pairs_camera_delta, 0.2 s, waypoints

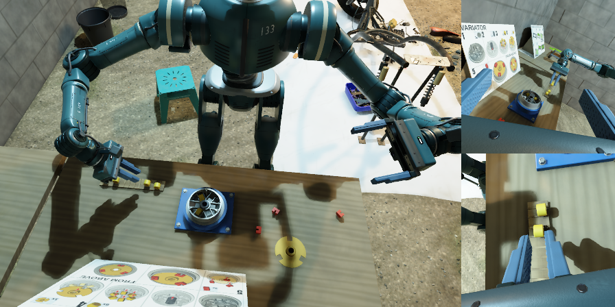R -293 66 890, 55 45 70, 3 83 -56, 18. L 297 1 629, -98 19 -7, -20 -90 38, 110. Base. Camera 1703, 2 -56 -83

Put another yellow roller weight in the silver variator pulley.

R: position x=-6 y=+9 z=+16 rotation rx=-0.1 ry=+6.7 rz=+4.7 | L: position x=+0 y=+0 z=+0 | base forward=-1 left=+0 turn_left=+0.0
